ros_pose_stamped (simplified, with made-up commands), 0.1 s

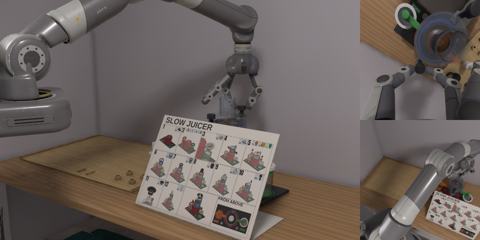R 759 156 283, 0 0 -100, -90 43 0, 24, tips 0 -25 176, 30 125 157, 0 22 178, -30 124 157. Base. Camera 63 -1300 595, 30 93 -22, 95 -31 -2
pose: {position: {x: 0.7595, y: 0.1558, z: 0.2827}, orientation: {x: -0.534, y: 0.845, z: 0.002, w: 0.001}}
gripper: {position: 0.0242}
thumb: {thumb_x: 0.0000, thumb_y: -0.0251, thumb_z: 0.1759}
index: {index_x: 0.0303, index_y: 0.1246, index_z: 0.1571}
middle: {middle_x: 0.0000, middle_y: 0.0225, middle_z: 0.1781}
ring: {ring_x: -0.0303, ring_y: 0.1245, ring_z: 0.1571}
base: {forward: 0.0000, left: 0.0000, turn_left: 0.000}

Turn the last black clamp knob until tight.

pose: {position: {x: 0.7595, y: 0.1559, z: 0.2825}, orientation: {x: -0.474, y: 0.881, z: 0.002, w: 0.001}}
gripper: {position: 0.0074}
thumb: {thumb_x: 0.0000, thumb_y: -0.0171, thumb_z: 0.1729}
index: {index_x: 0.0303, index_y: 0.1196, index_z: 0.1611}
middle: {middle_x: 0.0000, middle_y: 0.0095, middle_z: 0.1731}
ring: {ring_x: -0.0303, ring_y: 0.1185, ring_z: 0.1621}
base: {forward: -0.0001, left: 0.0000, turn_left: 0.000}
